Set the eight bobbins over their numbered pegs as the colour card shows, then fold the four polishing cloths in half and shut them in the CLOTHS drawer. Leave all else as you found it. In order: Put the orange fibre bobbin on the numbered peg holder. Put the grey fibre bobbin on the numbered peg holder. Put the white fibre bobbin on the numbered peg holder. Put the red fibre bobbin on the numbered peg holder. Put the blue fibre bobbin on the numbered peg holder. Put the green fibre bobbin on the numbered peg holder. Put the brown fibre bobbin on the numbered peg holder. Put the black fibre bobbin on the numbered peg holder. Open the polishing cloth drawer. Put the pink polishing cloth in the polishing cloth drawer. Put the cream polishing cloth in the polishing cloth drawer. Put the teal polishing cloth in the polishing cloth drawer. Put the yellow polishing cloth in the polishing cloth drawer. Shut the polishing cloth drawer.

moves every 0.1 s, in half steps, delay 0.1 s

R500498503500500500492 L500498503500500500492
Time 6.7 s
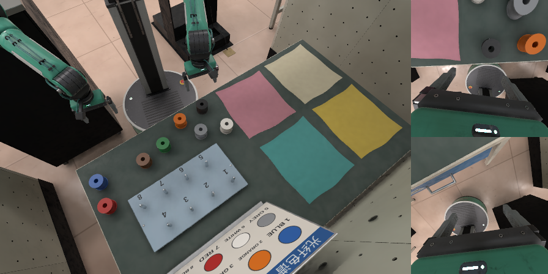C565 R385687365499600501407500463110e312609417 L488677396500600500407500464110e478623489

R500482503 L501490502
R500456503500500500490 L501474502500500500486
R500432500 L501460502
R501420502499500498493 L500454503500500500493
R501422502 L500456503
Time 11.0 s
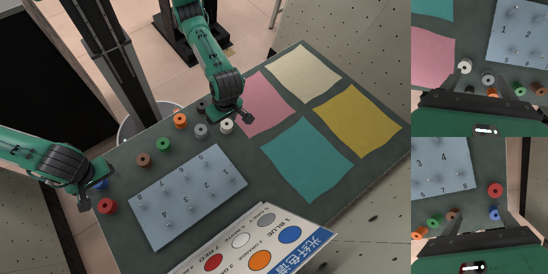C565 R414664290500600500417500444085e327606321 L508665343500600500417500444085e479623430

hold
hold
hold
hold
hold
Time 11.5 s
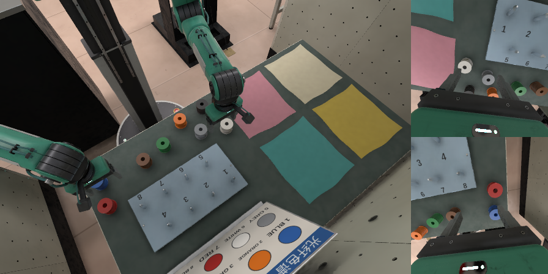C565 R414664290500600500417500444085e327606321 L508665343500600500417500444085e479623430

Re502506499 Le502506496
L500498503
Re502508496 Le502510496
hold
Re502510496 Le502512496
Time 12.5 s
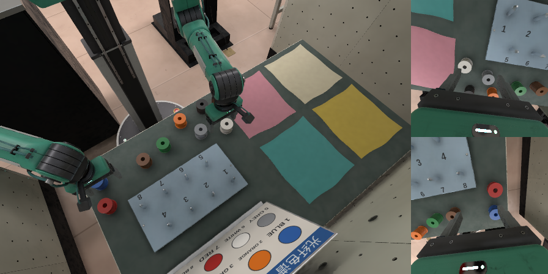C565 R414664290500600500417500444085e326609320 L507664343500600500417500444085e479627430

Re502514496 Le502516493
Re502516496 Le502516493
Re504516495 Le505518494
Re502516493 Le505518494
Re502518493 L500498503e504518492
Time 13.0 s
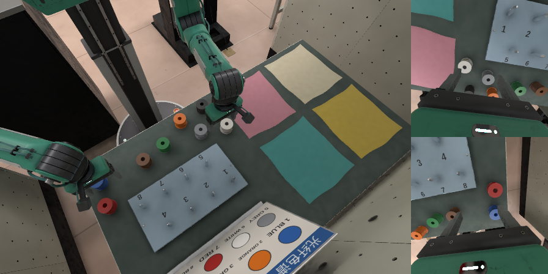C565 R414664290500600500417500444085e326613319 L508664343500600500417500444085e480631429

Re502518493 Le504520492
Re502520493 Le504522492
Re502520493 Le504522492
Re502520493 Le504522489
Re502520493 Le504522489
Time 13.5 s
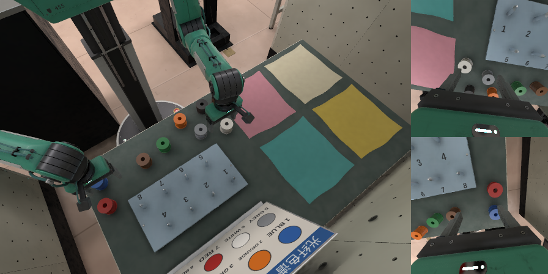C565 R414664290500600500417500444085e326618318 L507664343500600500417500444085e480637428

Re504520492 Le504522489
Re504522492 Le508522491
Re504522492 Le521522494
Re504522492 L500498500e545518503
Re504522492 L500496497e589506514
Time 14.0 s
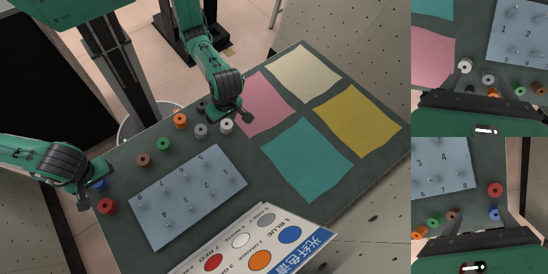C565 R414664290500600500417500444085e326623316 L507664343500600500417500444085e483642426

R500498503e505522494 L501498502e612498520
Re504524492 L502500506e589500514
Re505524491 Le558506506
Re505522491 Le550506499
Re507522492 Le553502499
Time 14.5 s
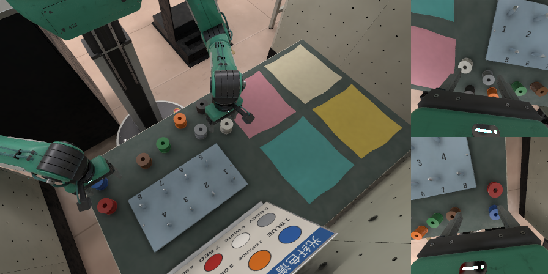C565 R414664290500600500417500444085e327629314 L508664343500600500417500444085e503644429

Re507522492 Le552500498
Re507522492 Le548502496
Re507522492 Le542502495
Re507522492 Le539502495
Re508520491 Le536502495
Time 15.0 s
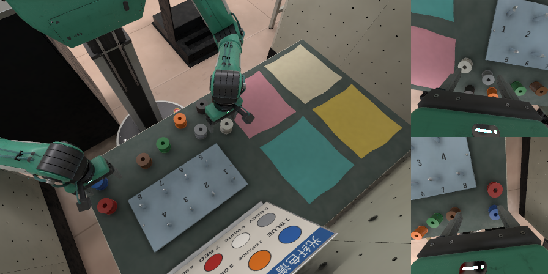C565 R414664290500600500417500444085e328635312 L508664343500600500417500444085e515644428

Re507520489 Le533502494
Re507520492 Le532502493
Re507520492 Le531502494
Re507518492 Le528500493
Re507518492 L500500503e523502494
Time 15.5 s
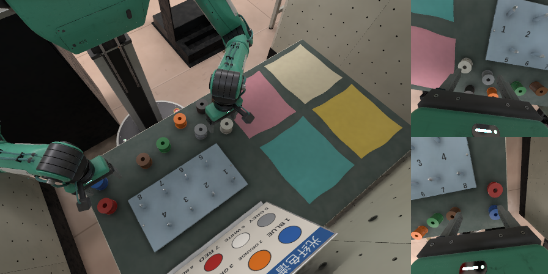C565 R414664290500600500417500444085e329640310 L508664343500600500417500444085e524645427

Re507516492 Le522502493
Re508516494 Le521502494
Re508516494 Le519500492
Re505514494 Le518500494
Re504510492 Le516500495
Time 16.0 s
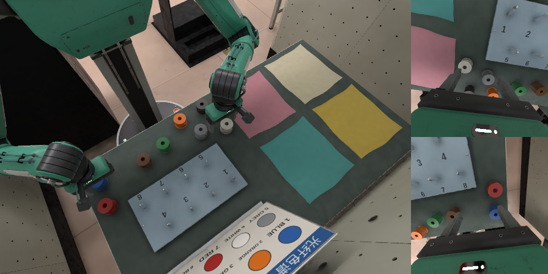C565 R414664290500600500417500444085e331644309 L508664343500600500417500444085e530645426

Re501506489 Le515500493
hold
Re500502487 Le511502494
hold
Re500502487 Le511502494
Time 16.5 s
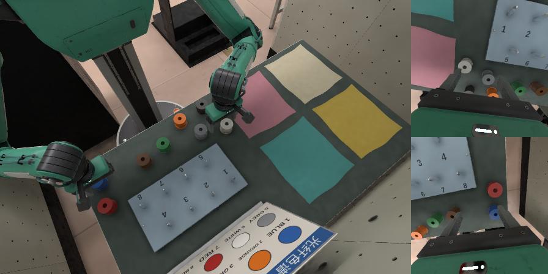C565 R414664290500600500417500444085e331645306 L508664343500600500417500444085e533645425

hold
hold
Re499500493 Le508500497
R498500504 L498500501
hold
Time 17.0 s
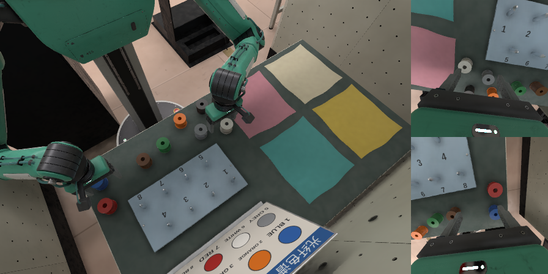C565 R414664290500600500417500444085e330645304 L508664343500600500417500444085e535645424

hold
hold
L477506513e514490505
L453512524500500500497e526478508
L431520536e529472508
L416524542e527472502
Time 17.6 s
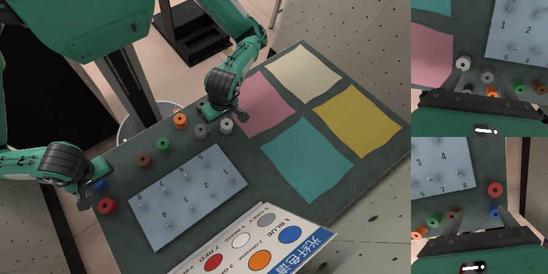C565 R414664290500600500417500444085e330646304 L503666345500600501417500444082e538643425

L409526546498500501500e523474494
L406526545e521474481
L406528545e512480473
L406530545501498502497e490506475
L412538543e469532486
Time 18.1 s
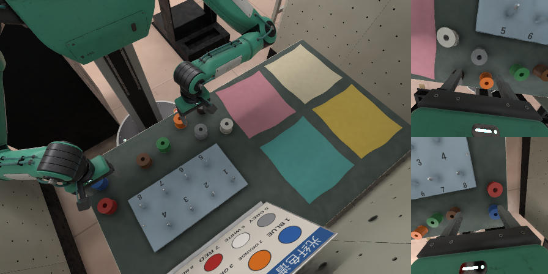C565 R414664290500600500417500444085e330646304 L481673356501600500417500444082e543637422

L424546539500500500500e462542497
L451548525
L480546510
L497530502
hold
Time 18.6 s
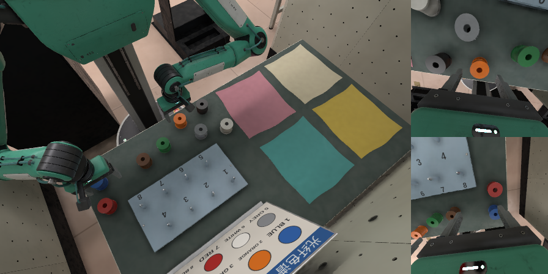C565 R414664290500600500417500444085e330646304 L465684364501600500417501444079e536645421

L500498503
hold
hold
hold
L501520502
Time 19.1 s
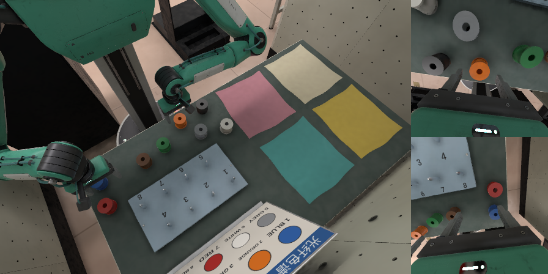C565 R414664290500600500417500444085e330646304 L465686364500600500417500444079e536645422

L501540502
L501552502
L498546501
L500528503
hold
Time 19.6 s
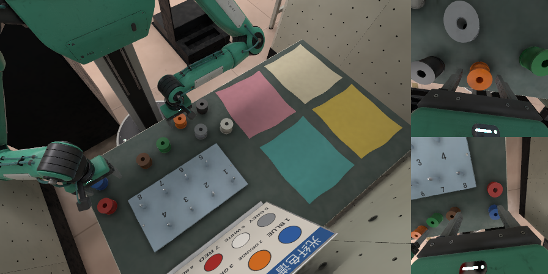C565 R414664290500600500417500444085e330646304 L465696364500600500417500444079e535646425

L501500502
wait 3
L498498501500500500496
hold
L500498503500500500496
hold
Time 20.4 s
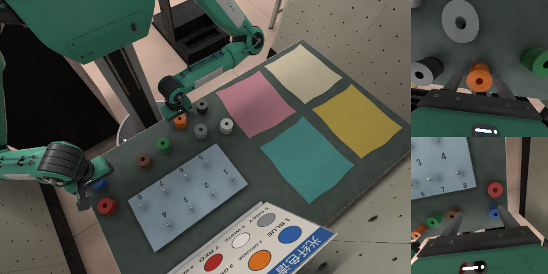C565 R414664290500600500417500444085e330646304 L465696364500600500417500444075e535647425

L500500503500500500496
hold
L498500501500500500496
hold
L501498502498500501496
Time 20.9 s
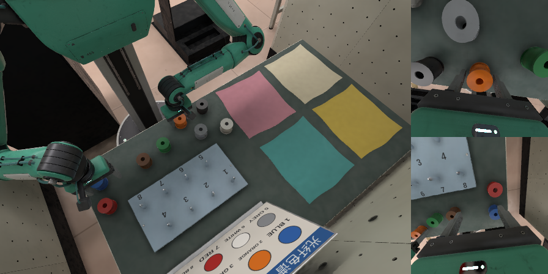C565 R414664290500600500417500444085e330646304 L465696364500600500417500444063e534647425

L501498502
L500498503500500500496
hold
L498500501500500500496
hold
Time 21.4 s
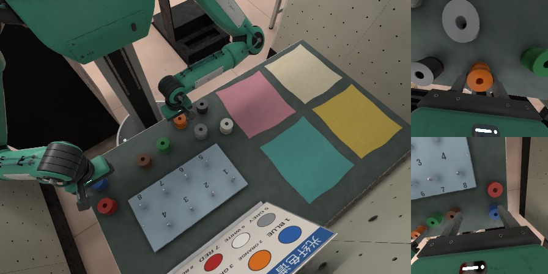C565 R414664290500600500417500444085e330646304 L465696364500600500417500444055e535647425

L501500502500500500496
hold
L501498502500500500496
hold
L498498501
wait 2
L500482503
L500460503e509490485
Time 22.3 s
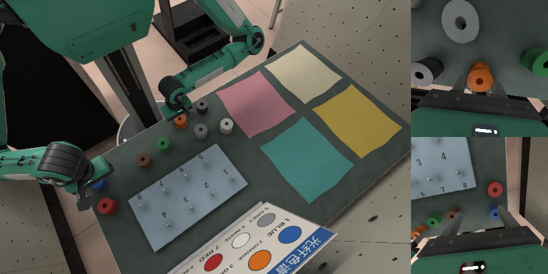C565 R414664290500600500417500444085e330646304 L465696364500600500417500444051e535647425

L500438500e513486477
L502424493
L512422473
L523432449e519464440
L533454426e527450431
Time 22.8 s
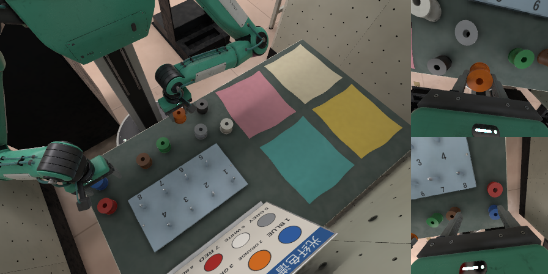C565 R414664290500600500417500444085e330646304 L467679360500600500417500444051e537643419

L538476412e520456438
L541488407e508472448
L540492408e502478453
L543492408
L541492407
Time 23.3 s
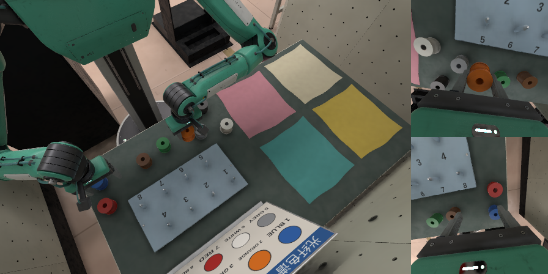C565 R414664290500600500417500444085e330646304 L477674336500600501417500444051e540634404

L543492408
L543492406
L543492408
L543492408
L543492408
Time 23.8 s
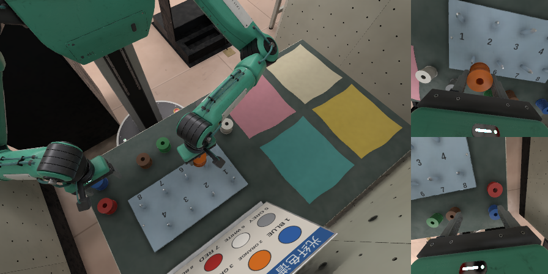C565 R414664290500600500417500444085e330646304 L488673312499600501417500444051e538629391

L541494410e480470442
L535494422e482472448
L531492433
L525494450
L516496465
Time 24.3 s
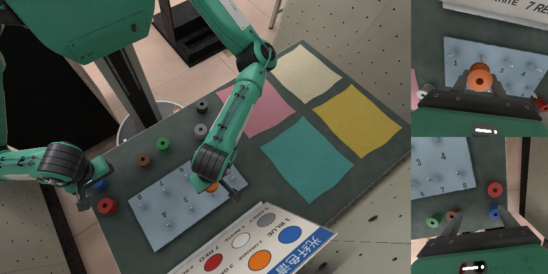C565 R414664290500600500417500444085e330646304 L497672290499600501417500444051e533623377

L508498484
hold
hold
hold
L501506504
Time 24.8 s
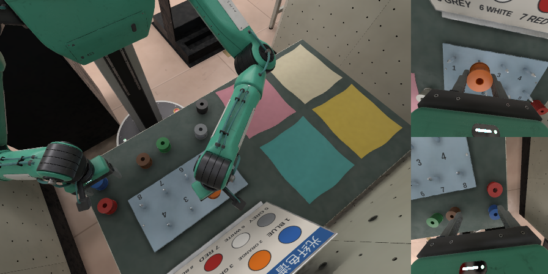C565 R414664290500600500417500444085e330646304 L499672287500600500417500444051e531621374

L501514504
L502522506
L501528507
L502532506
L501534504
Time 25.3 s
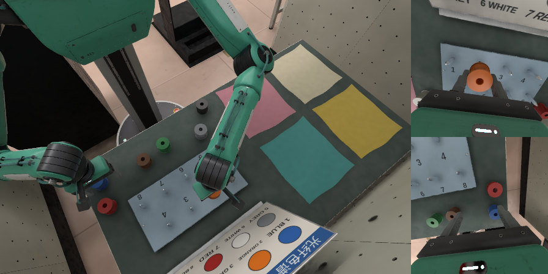C565 R414664290500600500417500444085e330646304 L499677288500600500417500444051e531623375

L500532503
L498534501
L501532502
L500532503
L500530503
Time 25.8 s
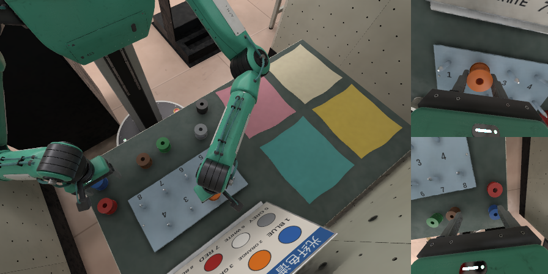C565 R414664290500600500417500444085e330646304 L499686288500600500417500444051e529627376

L500530503
L500522503
L500516503
Le499496496
hold
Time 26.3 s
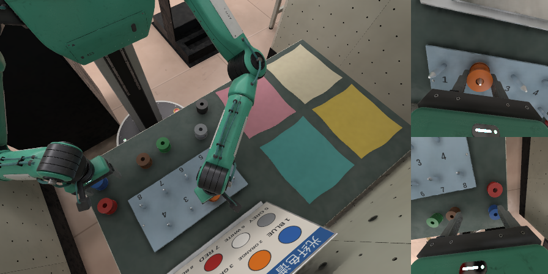C565 R414664290500600500417500444085e330646304 L499693288500600500417500444051e527629377

hold
hold
L500498503500500500517
hold
hold
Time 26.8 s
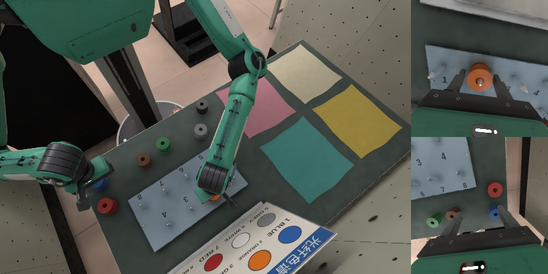C565 R414664290500600500417500444085e330646304 L499693288500600500417500444068e527629376

hold
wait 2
L501478502
L500456503
L501432507
L496424521500500500503
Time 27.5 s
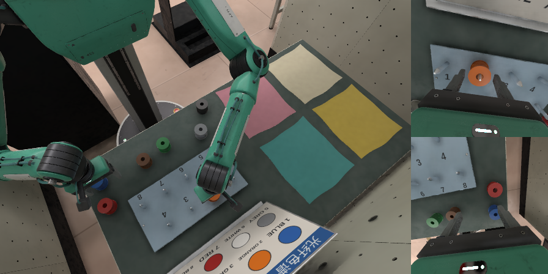C565 R414664290500600500417500444085e330646304 L499687288500600500417500444068e528627376

L491436550
L486460582
L482484603500500500500e543510568
L481496609500500500503
L479502610
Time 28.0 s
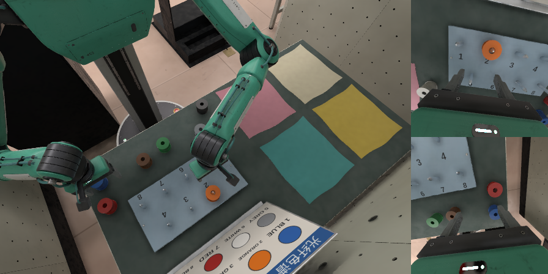C565 R414664290500600500417500444085e330646304 L496676305500600499417500444074e537626386

L480504607501500502503
L480504607
L479504610
L478504611
L480508607502500499503
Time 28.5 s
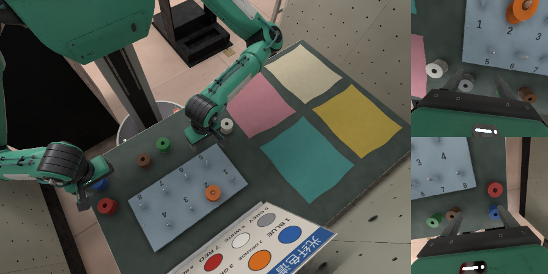C565 R414664290500600500417500444085e330646304 L491677333500600499417499444077e544630406

L483528592e510506565
L485554575e505510559
L490572546501500502500
L496576518
L500560503
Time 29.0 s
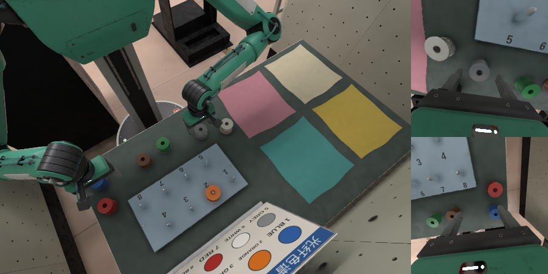C565 R414664290500600500417500444085e330646304 L487688351500600500417500444080e546633422

L498544501
L498522501
hold
hold
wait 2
L498498501500500500496
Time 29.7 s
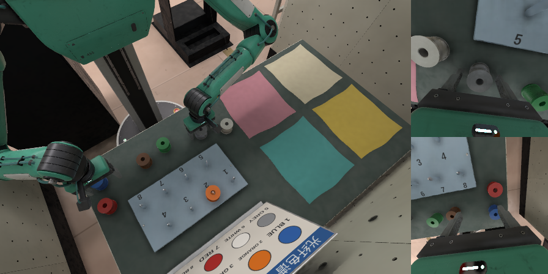C565 R414664290500600500417500444085e330646304 L487696351500600500417500444080e544636424

hold
L500498503500500500496
hold
L501498502500500500496
hold
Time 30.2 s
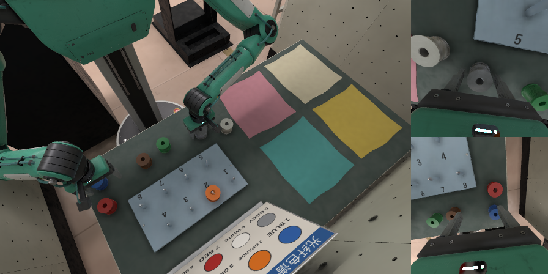C565 R414664290500600500417500444085e330646304 L487696351500600500417500444068e544636424

L498500501500500500496
L498500501
L498498501500500500496
hold
L498498501500500500496
